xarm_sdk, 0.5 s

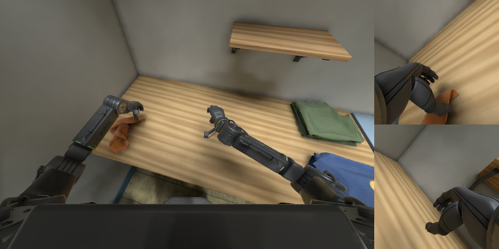R 530 -118 136, 49 7 -87, 86 13 50, 36, tips 13 15 104, 18 64 105, 3 64 105, -10 64 102, -23 66 92. L 594 280 76, 0 -1 -100, -99 13 0, 60, tips 13 -3 104, 17 -75 105, 4 -75 105, -11 -76 102, -23 -77 91. Base. Head 0 55. Camera 126 1 642, 57 0 -82, 0 -100 0
right.set_servo_cartesian([529.6, -117.8, 136.3, 150.1, 0.3, 98.7])
right.set_gripper_position(380)
right.move_thumb(12.5, 15.1, 104.2)
right.move_index(17.9, 63.8, 105.4)
right.move_middle(3.4, 63.6, 105.5)
right.move_ring(-10.4, 64.2, 102.3)
right.move_little(-23.1, 65.9, 91.9)
left.set_servo_cartesian([593.5, 280.0, 75.8, -179.9, -0.5, -97.8])
left.set_gripper_position(629)
left.move_thumb(12.8, -3.2, 104.2)
left.move_index(17.5, -75.5, 105.4)
left.move_middle(3.6, -75.4, 105.5)
left.move_ring(-10.8, -75.8, 102.4)
left.move_little(-22.7, -76.5, 91.2)
base.move(0.0, 0.0, 0.0)
head.move(0.1, 55.1)

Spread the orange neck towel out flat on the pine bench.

right.set_servo_cartesian([529.5, -118.0, 136.3, 150.1, 0.3, 98.7])
right.set_gripper_position(385)
right.move_thumb(12.3, 14.9, 105.0)
right.move_index(18.0, 63.8, 105.4)
right.move_middle(3.4, 63.5, 105.5)
right.move_ring(-10.4, 64.2, 102.2)
right.move_little(-23.0, 65.9, 91.8)
left.set_servo_cartesian([593.7, 281.0, 62.3, -180.0, 0.0, -97.8])
left.set_gripper_position(630)
left.move_thumb(12.9, -4.1, 104.2)
left.move_index(17.4, -74.8, 105.4)
left.move_middle(3.6, -74.7, 104.7)
left.move_ring(-10.7, -75.6, 102.4)
left.move_little(-22.8, -77.5, 90.8)
base.move(0.0, -0.1, 0.0)
